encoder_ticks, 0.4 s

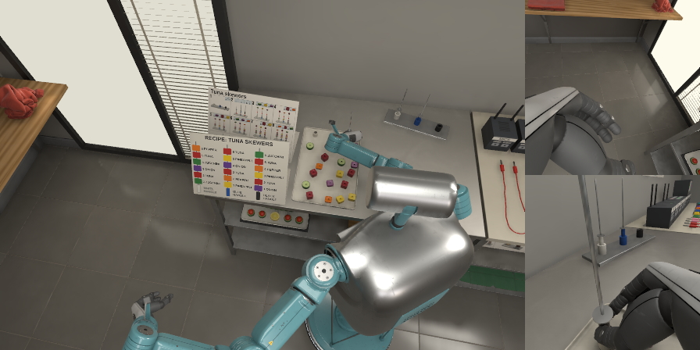R joints 55 9 -47 55 -15 -100 156, 630 -301 54, 62 -29 -73, -43 -90 0, 2, tips 15 33 124, 16 57 125, 6 44 72. L joints 110 115 -68 70 102 -96 36, 218 684 340, 37 -64 -67, -52 -74 42, 36, tips 15 -21 125, 21 -72 126, 4 -72 125. Torso joints 353. Base. Camera -176 470 1433, 49 -19 -85, -45 -89 -6
2668,2154,1511,2676,1880,906,3821,2,15,33,124,16,57,125,6,44,72,3296,3361,1271,2848,3206,952,2458,36,15,-21,125,21,-72,126,4,-72,125,353,0,0,2048

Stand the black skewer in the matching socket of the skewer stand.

2668,2204,1532,2794,1885,835,3766,0,16,42,121,18,47,122,6,44,67,3296,3362,1271,2849,3206,952,2458,36,15,-22,125,21,-73,126,5,-73,125,353,0,0,2048
